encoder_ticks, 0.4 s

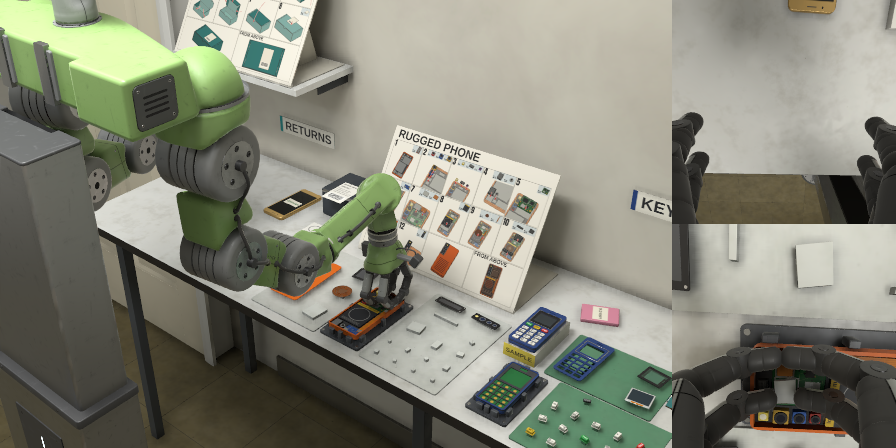R joints -7 3 40 52 135 117 -37, 540 -164 18, 1 -10 -99, -100 -9 0, 0, tips 18 -8 130, 18 5 130, -18 15 131, -18 -14 131. L joints 19 0 75 31 130 134 -159, 531 357 164, 0 0 -100, 0 -100 0, 126, tips 18 74 147, 18 -74 147, -18 -74 147, -18 74 147. Torso joints 781. Base. Camera -617 -1088 1077, 63 59 -50, 66 -75 -3
1964,2087,2501,2636,3586,3374,1627,0,18,-8,130,18,5,130,-18,15,131,-18,-14,131,2269,2053,2896,2401,3527,3577,234,126,18,74,147,18,-74,147,-18,-74,147,-18,74,147,781,0,0,2048

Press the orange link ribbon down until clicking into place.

1965,2087,2497,2642,3578,3388,1693,0,18,-6,129,18,3,128,-18,11,129,-18,-10,129,2269,2054,2896,2400,3527,3577,234,126,18,74,147,18,-74,147,-18,-74,147,-18,74,147,781,0,0,2048
